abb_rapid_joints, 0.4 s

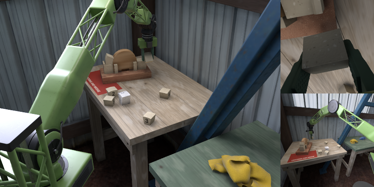R joints 5 55 68 1 58 -41, 1060 -78 132, 0 1 -100, 59 -81 -1, 50. Torso joints 642. Base. Camera -512 -571 815, 82 29 -49, 31 -95 -4
MoveAbsJ [4.7,54.8,67.7,0.9,57.6,-41.4], vmax, fine, tool0;
g_MoveTo 49.8;
Set_torso [641.9];
Set_base [0.0,0.0,0.0];

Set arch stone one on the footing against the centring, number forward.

MoveAbsJ [6.3,55.9,62.7,13.9,59.3,-79.7], vmax, fine, tool0;
g_MoveTo 38.8;
Set_base [-0.1,0.1,0.0];
